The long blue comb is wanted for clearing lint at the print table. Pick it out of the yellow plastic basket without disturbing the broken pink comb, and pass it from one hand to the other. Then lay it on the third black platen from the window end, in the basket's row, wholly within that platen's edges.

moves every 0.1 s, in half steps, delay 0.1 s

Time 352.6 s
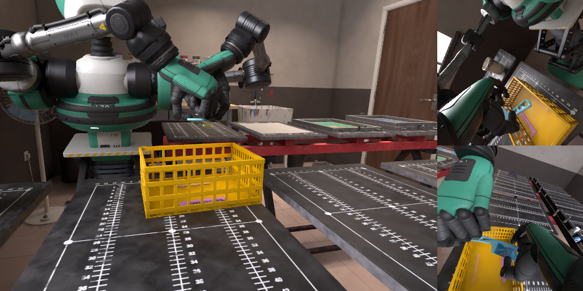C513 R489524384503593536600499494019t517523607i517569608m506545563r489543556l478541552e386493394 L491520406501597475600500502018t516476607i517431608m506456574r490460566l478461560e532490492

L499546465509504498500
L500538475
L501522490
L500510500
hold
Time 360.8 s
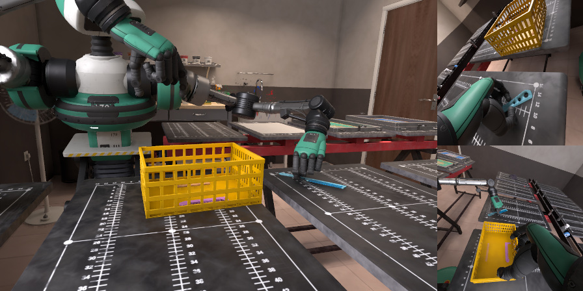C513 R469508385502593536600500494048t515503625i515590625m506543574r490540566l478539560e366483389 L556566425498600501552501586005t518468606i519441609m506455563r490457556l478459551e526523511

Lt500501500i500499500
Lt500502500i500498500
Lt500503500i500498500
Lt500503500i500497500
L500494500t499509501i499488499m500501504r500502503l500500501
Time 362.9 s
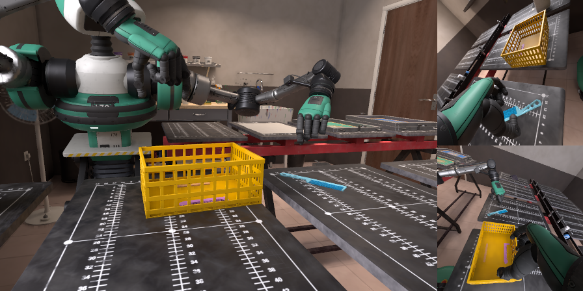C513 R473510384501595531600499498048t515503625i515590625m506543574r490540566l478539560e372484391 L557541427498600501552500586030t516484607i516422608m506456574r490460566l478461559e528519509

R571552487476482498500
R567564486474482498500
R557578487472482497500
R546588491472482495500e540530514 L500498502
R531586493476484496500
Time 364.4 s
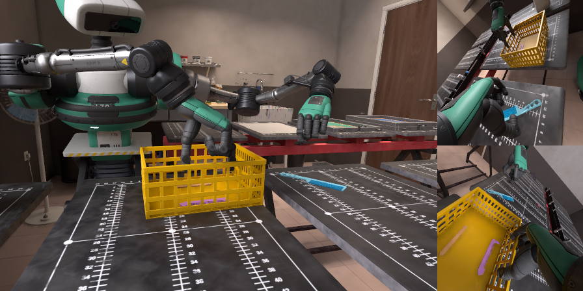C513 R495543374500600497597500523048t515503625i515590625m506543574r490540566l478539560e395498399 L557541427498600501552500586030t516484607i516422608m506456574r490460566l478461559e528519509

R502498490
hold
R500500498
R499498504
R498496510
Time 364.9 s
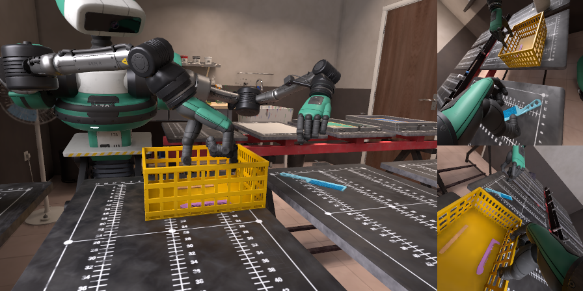C513 R495543372500600497597500523048t515503625i515590625m506543574r490540566l478539560e396498400 L557541427498600501552500586030t516484607i516422608m506456574r490460566l478461559e528519509

R497482512
R496462509
R496434509
R497408512e500448508
R498406510 Le501494502
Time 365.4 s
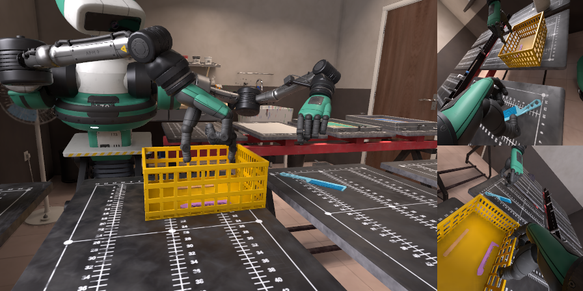C513 R494533375501600497597500523048t515503625i515590625m506543574r490540566l478539560e394491400 L557541427498600501552500586030t516484607i516422608m506456574r490460566l478461559e528519509

R498426508
R499454506500500500500
hold
hold
R500500500
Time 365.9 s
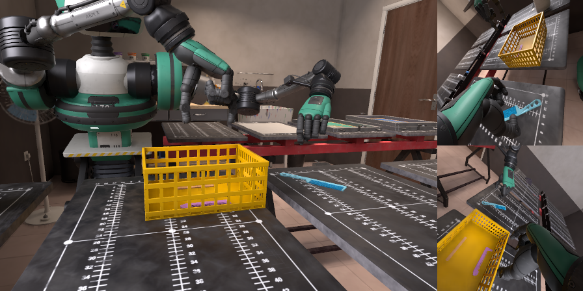C513 R494520376501600496597500523048t515503625i515590625m506543574r490540566l478539560e395486401 L557541427498600501552500586030t516484607i516422608m506456574r490460566l478461559e528518510

hold
hold
hold
hold
R498500501
hold
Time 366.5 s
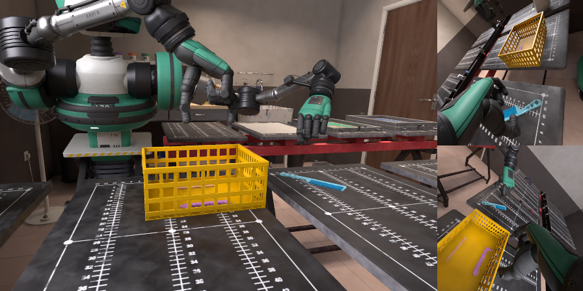C513 R494519376501600496597500523048t515503625i515590625m506543574r490540566l478539560e396486402 L557541427498600501552500586030t516484607i516422608m506456574r490460566l478461559e528518510

hold
hold
hold
hold
hold
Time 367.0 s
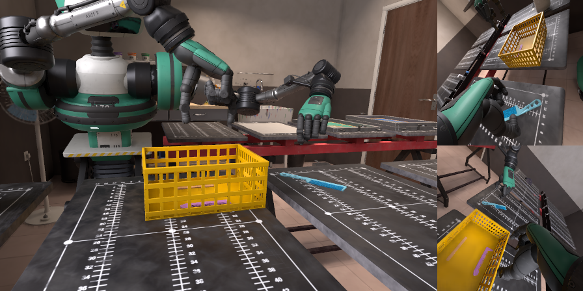C513 R494520376501600496597500523048t515503625i515590625m506543574r490540566l478539560e395486401 L557541427498600501552500586030t516484607i516422608m506456574r490460566l478461559e528518510

hold
hold
hold
hold
hold
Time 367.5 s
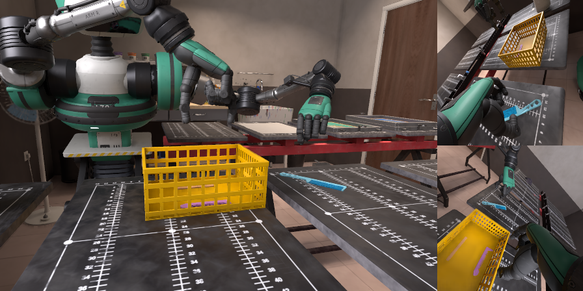C513 R494520376501600496597500523048t515503625i515590625m506543574r490540566l478539560e395486401 L557541427498600501552500586030t516484607i516422608m506456574r490460566l478461559e528518510

done
